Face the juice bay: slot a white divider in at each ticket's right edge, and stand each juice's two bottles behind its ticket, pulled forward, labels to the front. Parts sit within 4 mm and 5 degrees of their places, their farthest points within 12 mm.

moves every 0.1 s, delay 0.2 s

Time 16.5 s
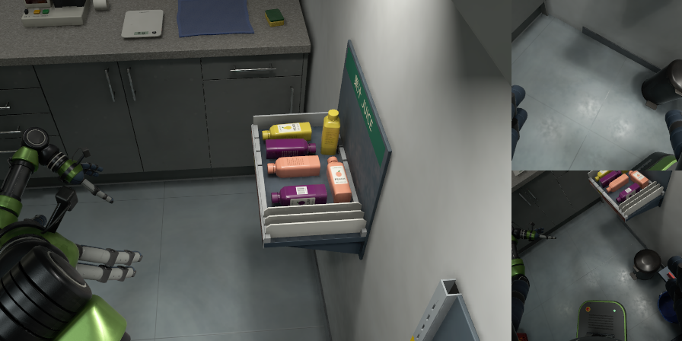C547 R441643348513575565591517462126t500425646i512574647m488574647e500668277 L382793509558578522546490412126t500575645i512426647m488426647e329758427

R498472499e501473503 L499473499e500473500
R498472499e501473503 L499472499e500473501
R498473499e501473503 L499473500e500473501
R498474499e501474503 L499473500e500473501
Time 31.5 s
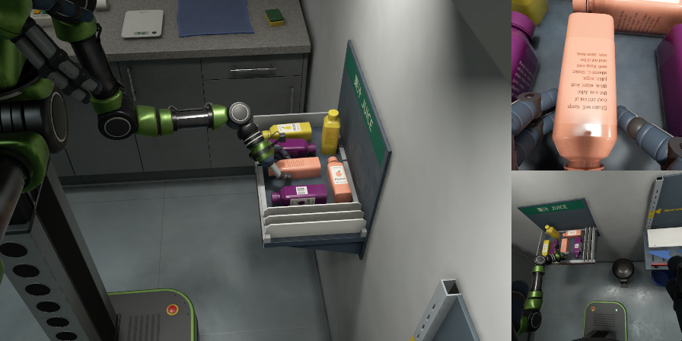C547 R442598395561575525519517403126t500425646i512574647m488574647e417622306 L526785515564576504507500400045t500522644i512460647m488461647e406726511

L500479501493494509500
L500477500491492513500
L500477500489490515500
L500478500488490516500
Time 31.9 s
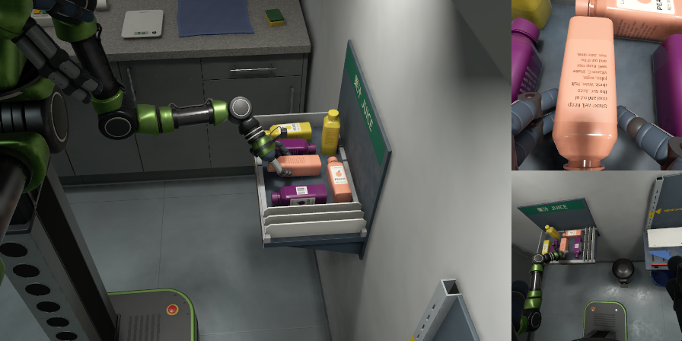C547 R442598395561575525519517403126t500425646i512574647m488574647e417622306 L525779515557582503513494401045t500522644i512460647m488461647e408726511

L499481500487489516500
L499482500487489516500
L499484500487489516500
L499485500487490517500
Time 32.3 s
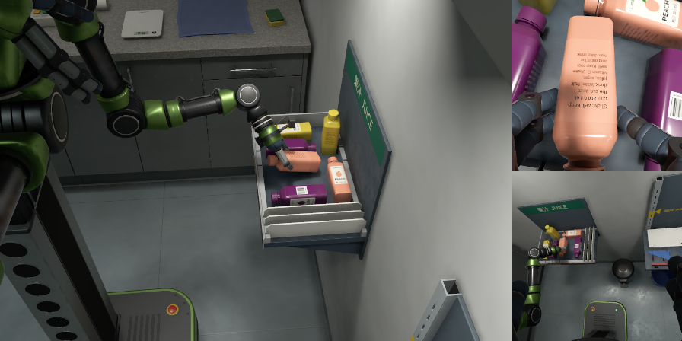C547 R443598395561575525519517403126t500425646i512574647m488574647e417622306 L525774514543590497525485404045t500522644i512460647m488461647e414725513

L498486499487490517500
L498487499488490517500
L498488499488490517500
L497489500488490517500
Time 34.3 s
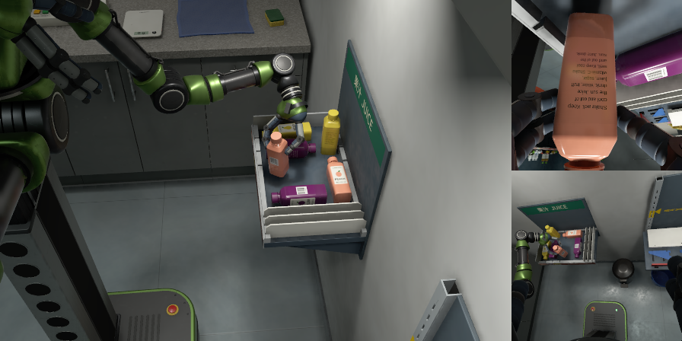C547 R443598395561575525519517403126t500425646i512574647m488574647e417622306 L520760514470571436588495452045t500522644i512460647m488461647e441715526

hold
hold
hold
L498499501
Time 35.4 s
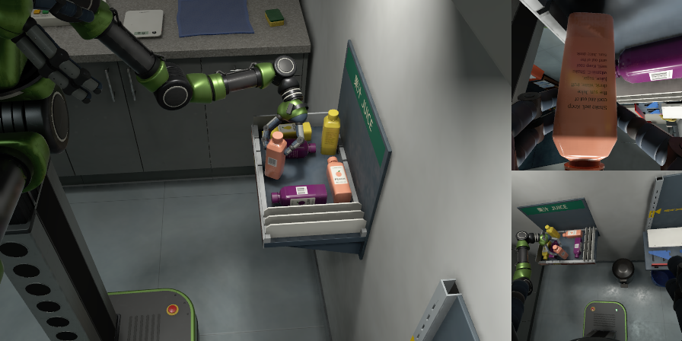C547 R443598395561575525519517403126t500425646i512574647m488574647e417622306 L519761514467565431590500457045t500522644i512460647m488461647e442714527

hold
L498504501498500498500
L498510501497500495500
L498513501
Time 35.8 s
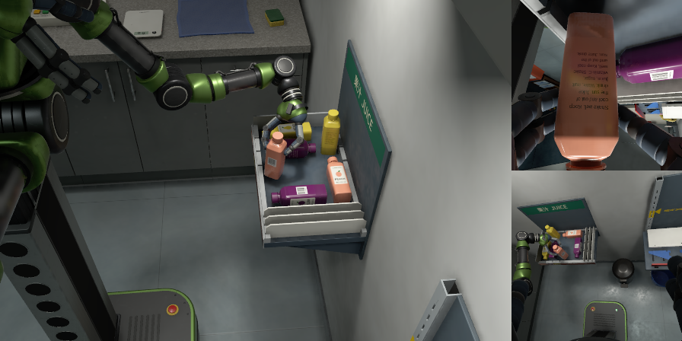C547 R443598395561575525519517403126t500425646i512574647m488574647e417622306 L519761514468565431590499457045t500523644i512461646m488462646e442714527

L498513501498500497500
L499511501
L499509501
hold
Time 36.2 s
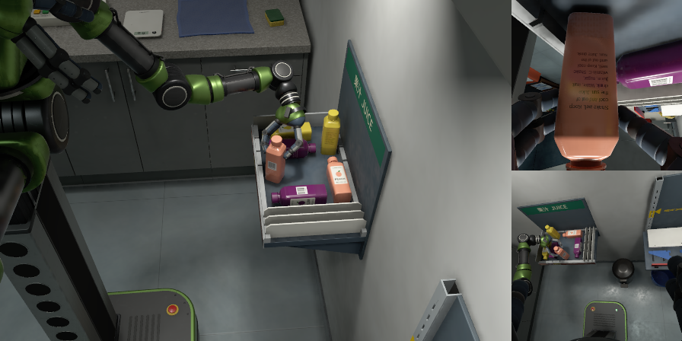C547 R443598395561575525519517403126t500425646i512574647m488574647e417622306 L519766514470564429590494457045t500523644i512461646m488462646e442714528

hold
hold
hold
hold
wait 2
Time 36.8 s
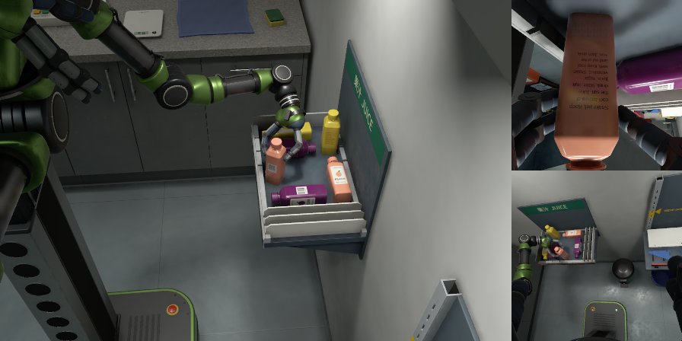C547 R443598395561575525519517403126t500425646i512574647m488574647e417622306 L519768514470564429590494457045t500523644i512461646m488462646e442714528

hold
Lt500515501i500483500m500484500
Lt500520501i500481499m500481499
Lt500522501i500481499m500481499
L499500500t500518499i500485498m500485498
Lt500505500i500496500m500497500
Lt500499500i500502501m500502501
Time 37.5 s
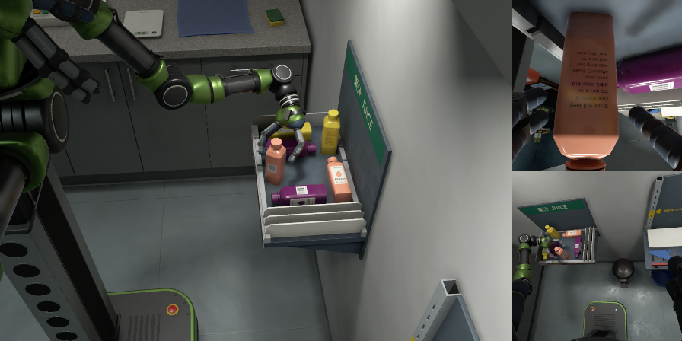C547 R442598395561575525519517403126t500425646i512574647m488574647e417622306 L519767514470564429590494457085t500544645i512442646m488443646e442714528

Lt500496500m500505501
hold
Lt500498500i500502500
hold
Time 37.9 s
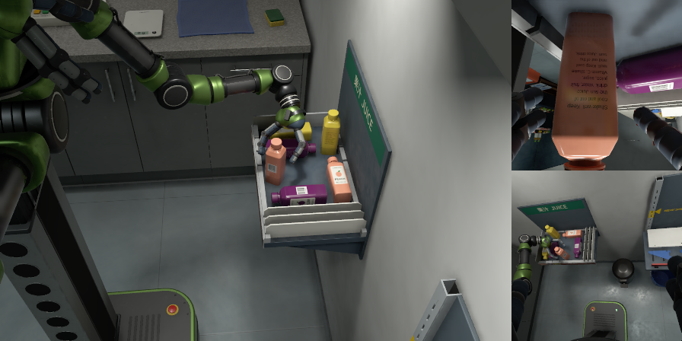C547 R443598395561575525519517403126t500425646i512574647m488574647e417622306 L519768514470564429590494457081t500542645i512444647m488445646e442714528

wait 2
L504495513t500511500i500504500m500502500
L510489526t500520500i500495500m500494500
L518482539502496499500t500521500i500491500m500490500
L523477545504492497500t500514500i500491500
L530473538507488495500m500495500
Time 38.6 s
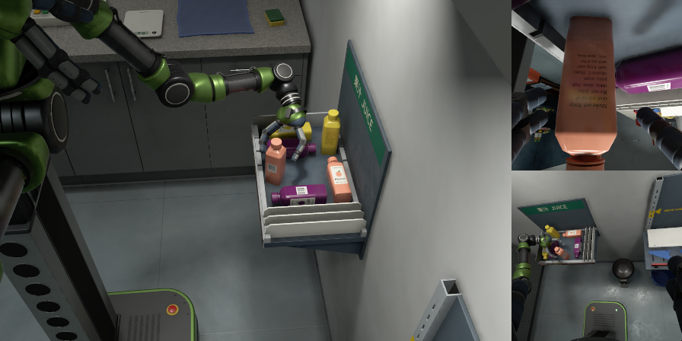C547 R442598395561575525519517403126t500425646i512574647m488574647e417622306 L521766518470564429590494457094t500555646i512443647m488444647e446711531

L536471526509485494500
L541469504510483493500
L542470485510482493500
L537477465509482493500
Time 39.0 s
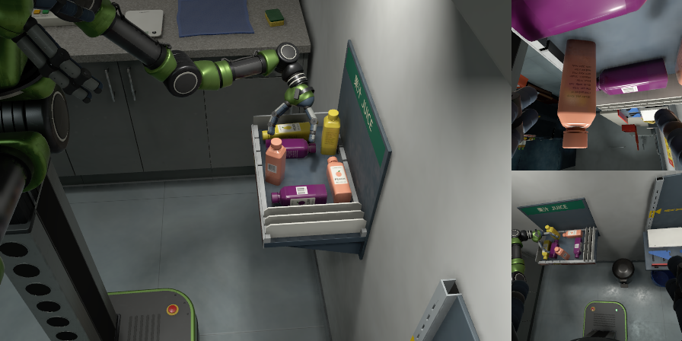C547 R443598395561575525519517403126t500425646i512574647m488574647e416622306 L532757530483571431595492469111t500565646i512437647m488436647e448708534

L531487454508482494500
L525506451505482495500
L524523456502483495500
L524539466499484496500
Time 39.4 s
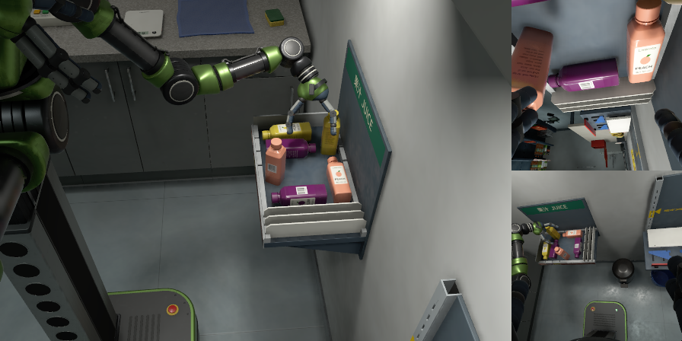C547 R443598395561575525519517403126t500425646i512574647m488574647e417622306 L545751519502578438599488488111t500565646i512437647m488436647e445713525

L524548476498487498500
L520549485496491500500
L516544491496495501500
L509529496
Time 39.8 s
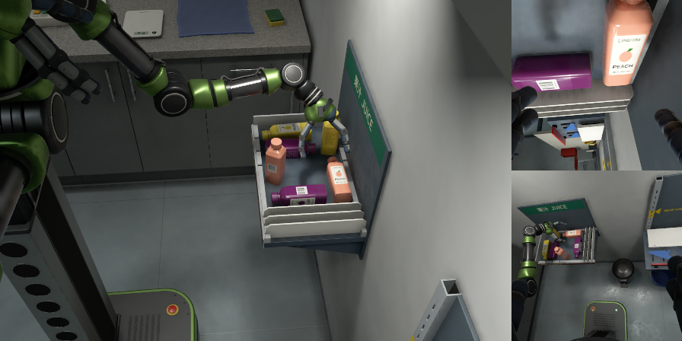C547 R442598395561575525519517403126t500425646i512574647m488574647e417622306 L554763507515578439599485505111t500565646i512437647m488436647e445713520

hold
hold
hold
hold
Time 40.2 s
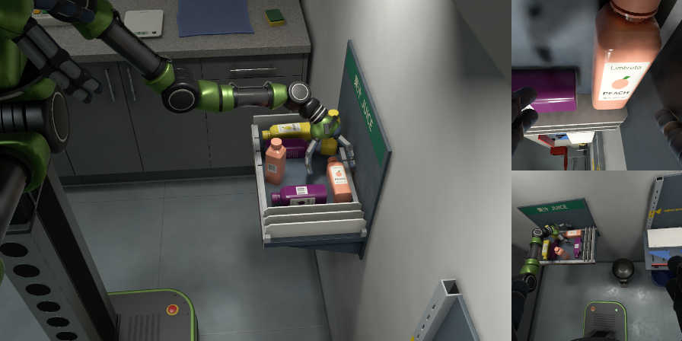C547 R443598395561575525519517403126t500425646i512574647m488574647e416622306 L557773506516576437599486508111t500565646i512437647m488436647e449711521

hold
L500510501
L500521501499499500500
L499528501
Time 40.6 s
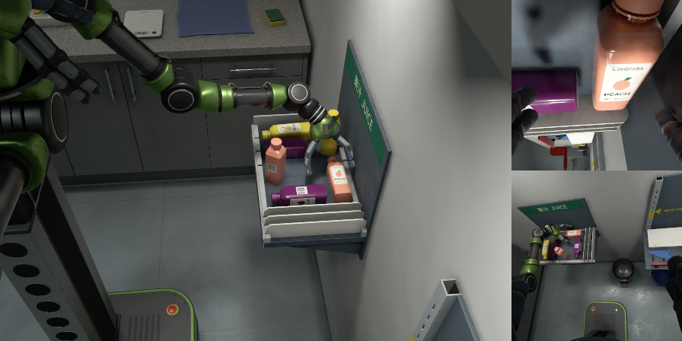C547 R442598395561575525519517403126t500425646i512574647m488574647e417622306 L557773506516576437599486508111t500565646i512437647m488436647e449711521

L499527501
L498522501
L498516501
L498509501
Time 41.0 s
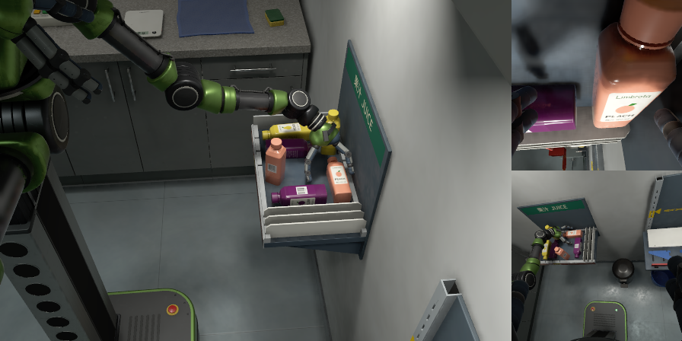C547 R443598395561575525519517403126t500425646i512574647m488574647e417622306 L557782505516575436599486509111t500564646i512437647m488436647e453708522

hold
hold
hold
Lt500496500i500504500m500504500
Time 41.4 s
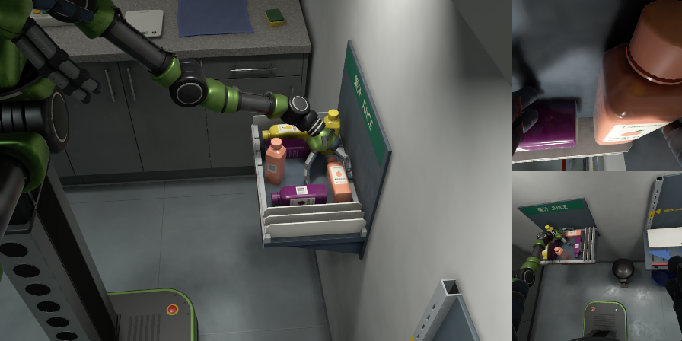C547 R443598395561575525519517403126t500425646i512574647m488574647e416622306 L557785506517576437599486509111t500564646i512437647m488436647e455707522

Lt500489500i500512500m500512500
Lt500489500m500512500
Lt500502500i500512500m500512500
Li500512500m500512500
Lt500507500i500512500m500512500
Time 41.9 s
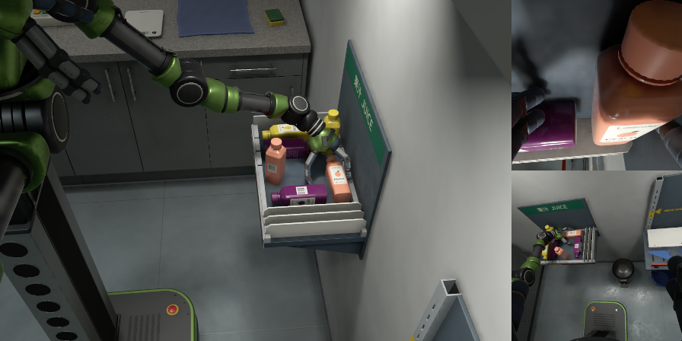C547 R443598395561575525519517403126t500425646i512574647m488574647e416622306 L557785506517576437599486509092t500556646i512447647m488447647e455707522

Li500512500m500512500
Li500512500m500512500
Li500512500m500512500
Li500512500m500512500
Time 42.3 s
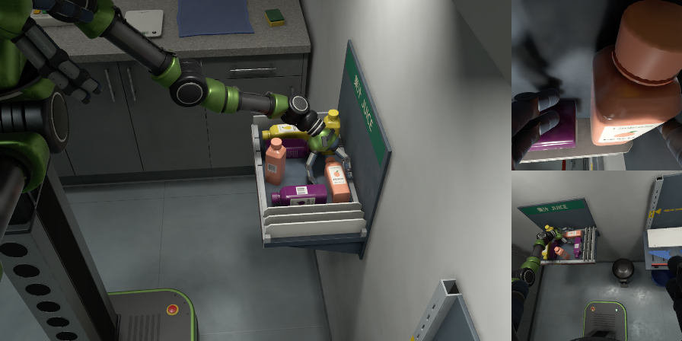C547 R442598395561575525519517403126t500425646i512574647m488574647e416622306 L557785506517576437599486509086t500563646i512460647m488460647e455707522

Lt500497501i500501500m500501500
Lt500485501i500506498m500506498
Lt500493500i500505500m500505500
Lt500491499i500505500m500505500
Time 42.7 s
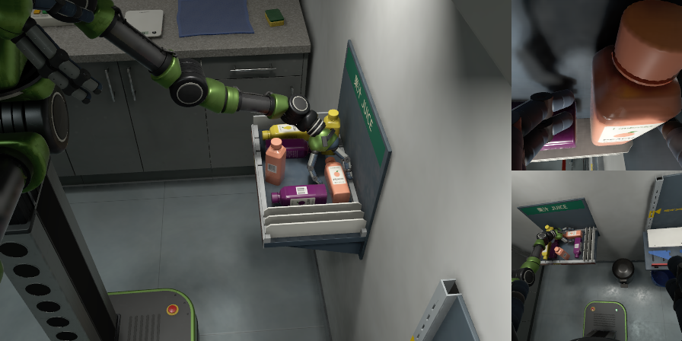C547 R443598395561575525519517403126t500425646i512574647m488574647e417622306 L557785506517576437599486509075t500562646i512470647m488470647e455707522

Lt500502499i500500501m500500501
Lt500490500i500506498m500506498
Lt500477499i500517495m500517495
Lt500470497i500521493m500521493
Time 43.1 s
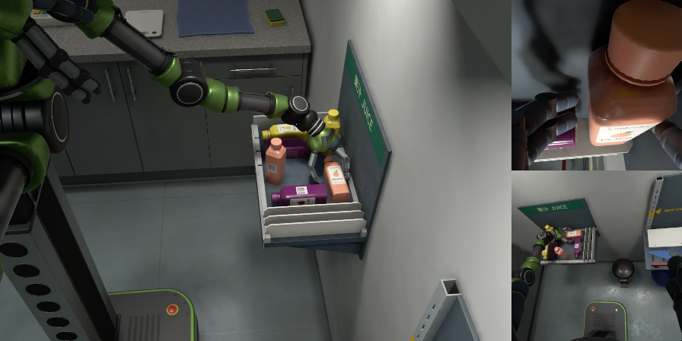C547 R443598395561575525519517403126t500425646i512574647m488574647e416622306 L557785506517576437599486509062t500554646i512474647m488474646e455707522

Lm500516495
Lt500473495i500522493m500518495
Li500522493
Lt500474495i500522493
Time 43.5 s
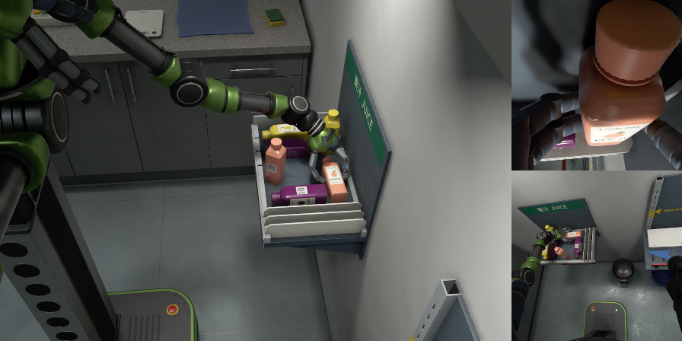C547 R443598395561575525519517403126t500425646i512574647m488574647e416622306 L557785506517576437599486509046t500544646i512480645m488483644e455707522

hold
hold
L498492501
L499482500501500499500
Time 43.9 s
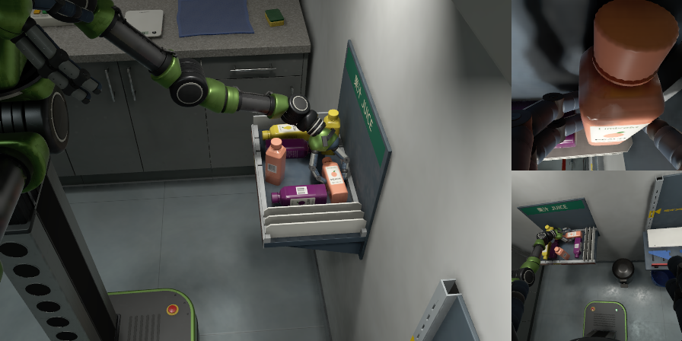C547 R443598395561575525519517403126t500425646i512574647m488574647e417622306 L557785506517576437599486509045t500544646i512481646m488484645e455707522

L500466497504499496500
L500454493508498492500i500523491m500519492
L499449487512499488500
L499452481515501485500
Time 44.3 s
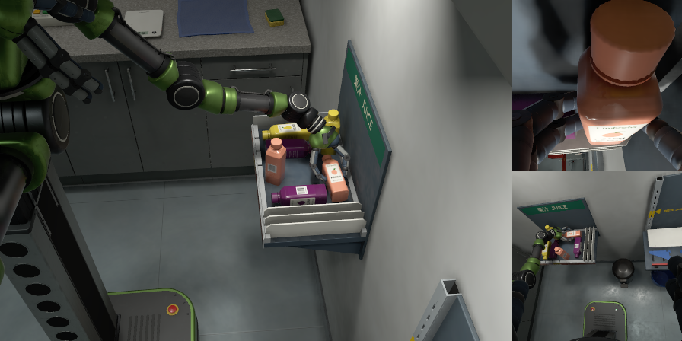C547 R443598395561575525519517403126t500425646i512574647m488574647e416622306 L558779505518577439598484509045t500544645i512481646m488483646e448712520

L500459479518504485500
L501466478519506485500
L501473478519507486500
L500477479519508487500
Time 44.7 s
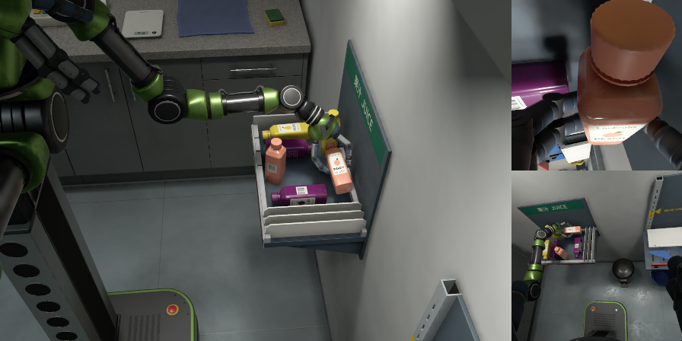C547 R442598395561575525519517403126t500425646i512574647m488574647e417622306 L558763499531584455594466501045t500544645i512481646m488483646e438718514

L499481480520508488500
L498482481520509488500
L498484482520509489500
L497485483521509489500
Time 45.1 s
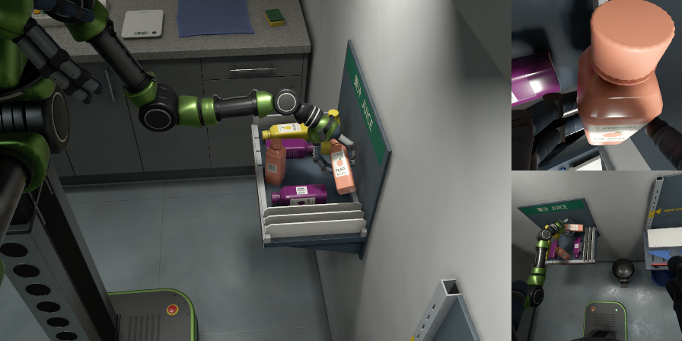C547 R443598395561575525519517403126t500425646i512574647m488574647e417622306 L559758493539587470589456486045t500544645i512481646m488483646e434720510

L496486486521509490500
L495487489521510490500
L493487493520510491500
L491488497520511491500
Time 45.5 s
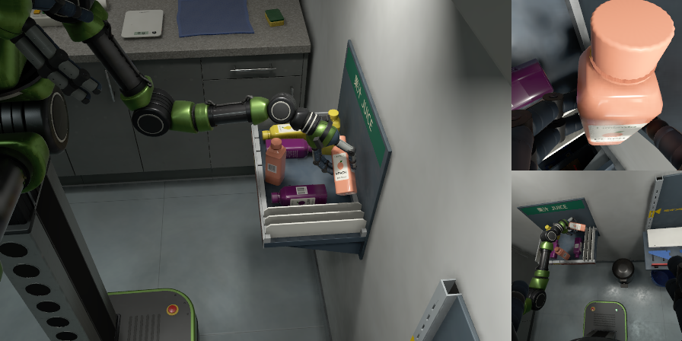C547 R443598395561575525519517403126t500425646i512574647m488574647e417622306 L558753487548587488579451463045t500544645i512481646m488483646e431721507

L489488504520511492500
L487489511520512492500
L487491519520514493500
L488492526519515494500
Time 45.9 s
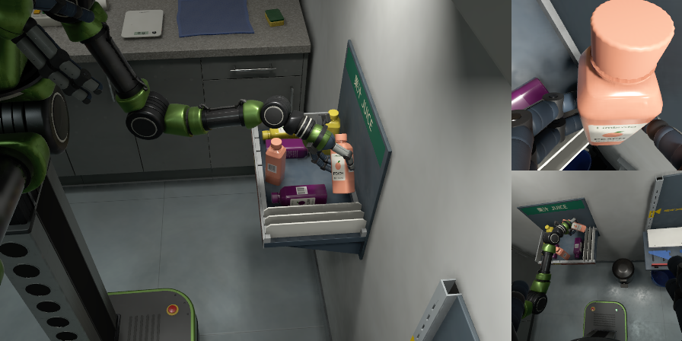C547 R443598395561575525519517403126t500425646i512574647m488574647e417622306 L556749487555584500570455445045t500544645i512481646m488483646e427722506

L491494532517517495500
L494494535516518495500
L498496536515519495500
L502497536514520495500i500524490
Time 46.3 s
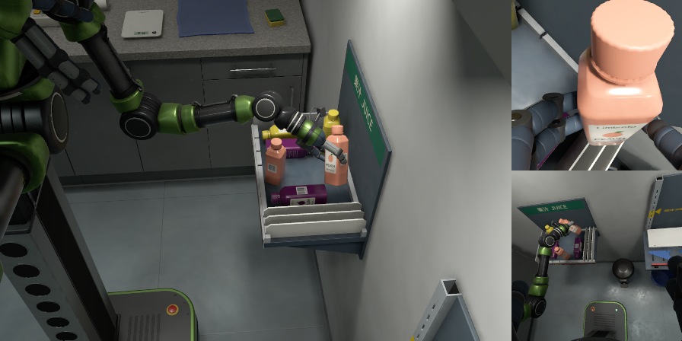C547 R442598395561575525519517403126t500425646i512574647m488574647e417622306 L553747495561579508556464425045t500544645i512481646m488483646e423723509

L505500534513521495500
L508502532512521495500
L509507530512521495500
L509511528512521494500
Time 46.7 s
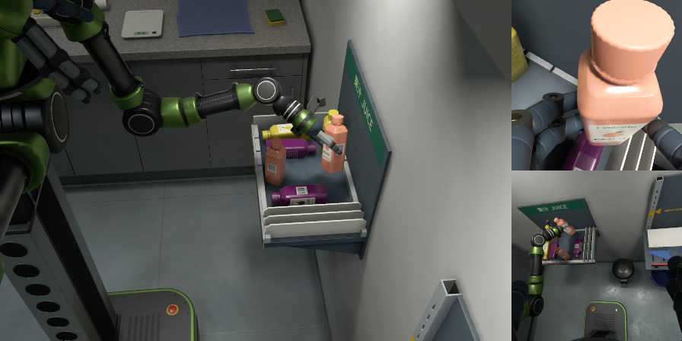C547 R443598395561575525519517403126t500425646i512574647m488574647e417622306 L554747507567574505535475410045t500544645i512481646m488483646e426722512

L509517525511522494500
L508523522510522494500
L507530518510522494500
L505537514509521494500
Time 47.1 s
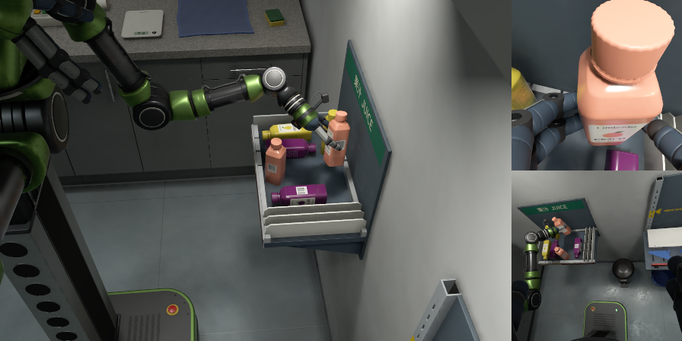C547 R443598395561575525519517403126t500425646i512574647m488574647e417622306 L558752515572570498510487401045t500544645i512481646m488483646e432720517

L503538510508518494500
L501535506506514495500
L499523503503509497500
L498512501
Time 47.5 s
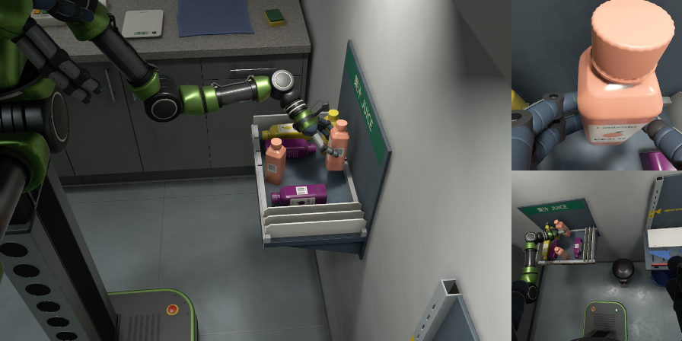C547 R443598395561575525519517403126t500425646i512574647m488574647e417622306 L560765520575565487485498401045t500544645i512481646m488483646e438717521

hold
hold
hold
hold
